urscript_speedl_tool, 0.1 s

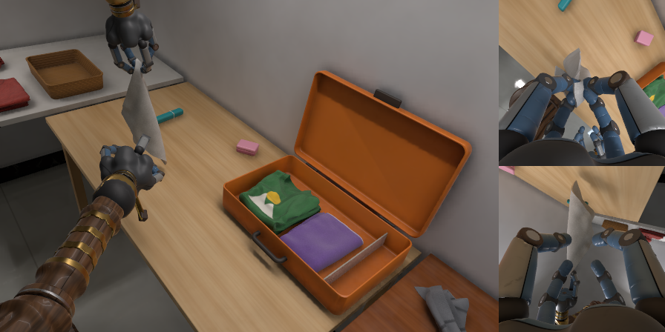R -253 640 832, -10 34 94, -90 -43 6, 55, tips 0 -37 179, 37 0 179, 0 37 179, -37 0 179. L -281 496 1079, 10 96 24, 71 -24 66, 6, tips 0 13 175, 12 -2 173, 1 -12 174, -10 4 173. Base. Camera 850, 5 61 79, 100 -8 0

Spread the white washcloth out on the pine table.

speedl(in_tool([0.015, 0.018, 0.014, -0.10, -0.23, 0.38]), a=5) # right
rq_move(184) # right
set_thumb([0.000, 0.000, 0.000]) # right
set_index([0.000, 0.000, 0.000]) # right
set_middle([0.000, 0.000, 0.000]) # right
set_ring([0.000, 0.000, 0.000]) # right
speedl(in_tool([-0.001, -0.007, -0.079, -0.04, 0.19, 0.05]), a=5) # left
rq_move(255) # left
set_thumb([0.000, 0.000, 0.000]) # left
set_index([0.000, 0.000, 0.000]) # left
set_middle([0.000, 0.000, 0.000]) # left
set_ring([0.000, 0.000, 0.000]) # left
set_base([0.000, 0.000, 0.00])
